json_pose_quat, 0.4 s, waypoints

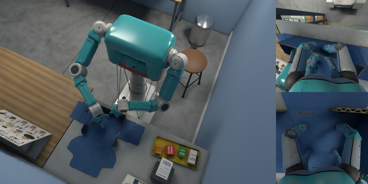R 499 -60 15, 0 0 -100, -76 65 0, 97, tips 0 -55 123, 54 0 123, 0 56 123, -55 0 123. L 410 10 56, 3 -36 -93, -76 60 -26, 3, tips 0 11 118, 13 0 118, 0 -5 116, -5 0 117. Base. Camera 806 362 1435, -40 -18 -90, -45 89 2
{"right": {"position": [0.499, -0.060, 0.015], "rotation": [0.001, -0.418, 0.909, -0.001], "gripper": 0.097, "thumb": [0.000, -0.055, 0.123], "index": [0.054, 0.000, 0.123], "middle": [0.000, 0.056, 0.123], "ring": [-0.055, 0.000, 0.123]}, "left": {"position": [0.410, 0.010, 0.056], "rotation": [0.063, 0.411, -0.893, 0.172], "gripper": 0.003, "thumb": [0.000, 0.011, 0.118], "index": [0.013, 0.000, 0.118], "middle": [0.000, -0.005, 0.116], "ring": [-0.005, 0.000, 0.117]}, "base": [0.000, 0.000, 0.000]}

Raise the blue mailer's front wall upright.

{"right": {"position": [0.497, -0.063, 0.001], "rotation": [-0.004, -0.418, 0.909, -0.003], "gripper": 0.088, "thumb": [0.000, -0.052, 0.123], "index": [0.046, 0.000, 0.124], "middle": [0.000, 0.047, 0.124], "ring": [-0.047, 0.000, 0.125]}, "left": {"position": [0.411, 0.009, 0.042], "rotation": [0.065, 0.413, -0.893, 0.165], "gripper": 0.000, "thumb": [0.000, -0.006, 0.104], "index": [-0.016, 0.000, 0.095], "middle": [0.000, 0.021, 0.093], "ring": [0.021, 0.000, 0.093]}}
